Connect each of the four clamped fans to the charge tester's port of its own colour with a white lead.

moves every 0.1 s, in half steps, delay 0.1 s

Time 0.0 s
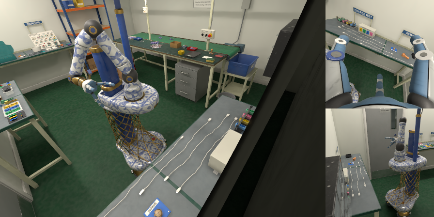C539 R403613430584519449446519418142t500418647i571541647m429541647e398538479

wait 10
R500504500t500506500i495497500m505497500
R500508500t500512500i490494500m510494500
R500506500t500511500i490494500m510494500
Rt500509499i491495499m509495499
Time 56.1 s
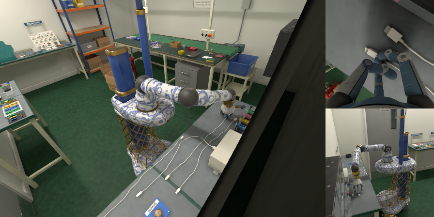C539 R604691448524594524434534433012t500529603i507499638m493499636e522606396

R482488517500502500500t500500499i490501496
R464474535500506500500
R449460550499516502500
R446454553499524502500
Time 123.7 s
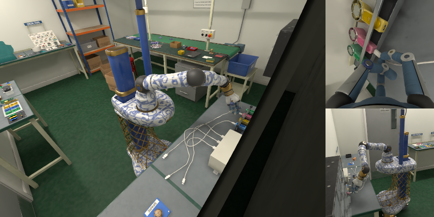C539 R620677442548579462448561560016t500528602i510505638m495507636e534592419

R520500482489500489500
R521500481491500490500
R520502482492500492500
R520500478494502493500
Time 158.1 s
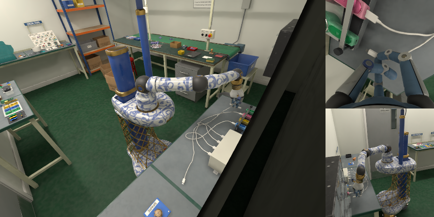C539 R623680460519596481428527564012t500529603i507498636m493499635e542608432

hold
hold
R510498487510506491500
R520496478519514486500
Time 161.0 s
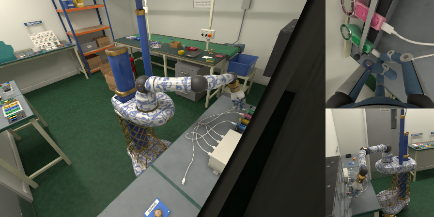C539 R630679454542587473441549565014t500529602i507505637m494505637e539605425

hold
hold
R507496488489502489500e499502497
R509494484481502479500e500496500
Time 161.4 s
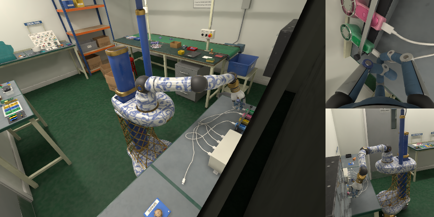C539 R630679454542586472442550564015t500529602i507505637m494505637e539605425

R512494481481500479500
R515494480487500484500
R517496479489502489500i492493495
R518496477491502490500
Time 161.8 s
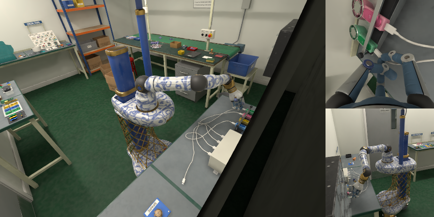C539 R631677453553577464448563558016t500528602i508507638m494507638e539604425

R518496477492502492500
R519496475494502493500m511490490
Rt500500501
Ri493493496
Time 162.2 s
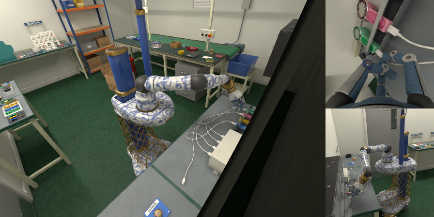C539 R631677453555574461451566556020t500529602i509511638m495510638e540604426

hold
hold
R509504484
R501508492
R494510498
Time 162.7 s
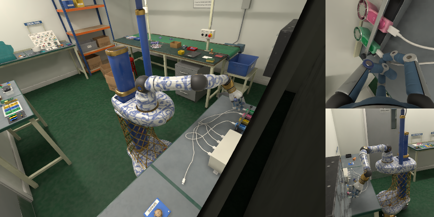C539 R631677453555574461451567556020t500529603i510510637m495510637e540604426

R491510501t500500499i493495497
R494506500i494498498m512493491
R496502498498500499500m512495492
Rm511496492
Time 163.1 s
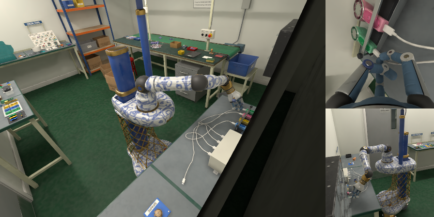C539 R630679453556573460452568556014t500529602i508503636m494503636e540604426

R499500497t500500501i495500498
Ri508505502m492504504
Ri511507501m487508503
Ri512508502m486509504
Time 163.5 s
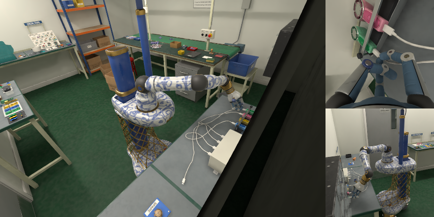C539 R630679453556573460452568556017t500529603i511505637m491504637e540604426

Ri515509505m484510505
Rt500500499i507505506m491506505
Ri501501505m496502505
Ri498500504m501499503
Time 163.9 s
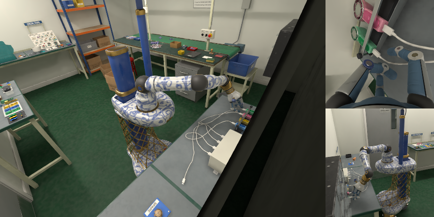C539 R630679453556573460452568556042t500529602i525514643m475515644e540604426

hold
Rt500500501i499500502m502499501
hold
Ri500500501
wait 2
R480484502499504502500t500477520i510506493m490506493
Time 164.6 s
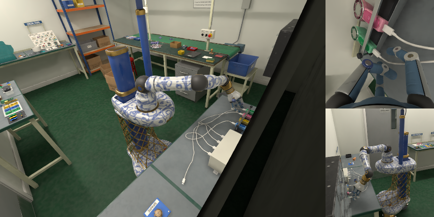C539 R630679453556573460452568556039t500529603i523513647m477513646e540604426

R457468500499510502500t500450530i505503487m495503487
R435462484499516502500i503502487m497502487
R424466464499520502500i496498493m504498493
R416472448499522502500t500488502i492495498m508496498
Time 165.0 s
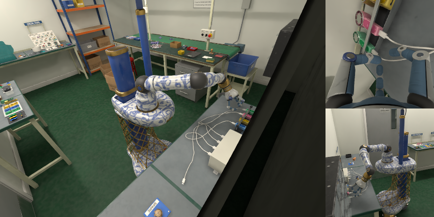C539 R622674452553573456455568558034t500488631i527516635m473516635e538599424

R416480437497524501500i495497499m505497499e468470452
R420486432496528500500t500498500i495497499m505497499e470478457
R421490430495530502500t500503500i499499500m501499500e472480463
R423490429493530501500t500508497i493496496m507496496e473482465
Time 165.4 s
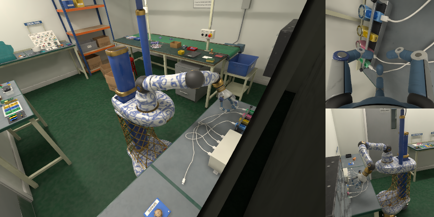C539 R603669438544572446467569565032t500476633i521512633m480512632e529590412

R423492425493532501500t500501500i498499500m501499500
R424496423495534502500t500503498i492496496m507496496
R425496424495534502500t500510494i485491490m515491490
R426496422497534503500t500499501i502501502m499501502
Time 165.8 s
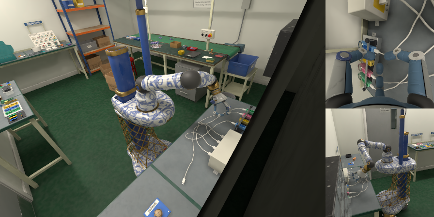C539 R588667424532570436480571567023t500480631i516509631m483510631e524587406

R428498423498532504500e460492460
R429498421500532504500t500493504e456494456
R429498421502534505500e451492456
R429498421505532504500e445490456
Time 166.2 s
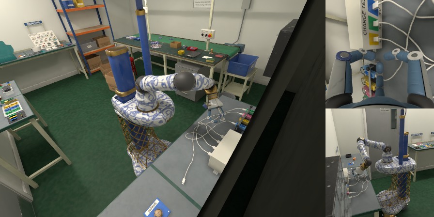C539 R571667406513570430496571570024t500480632i517510632m483510632e513584395

R430500419509532504500
R430500419512530503500
R431500420513528501500e424490458
R433502421514526502500e418496458
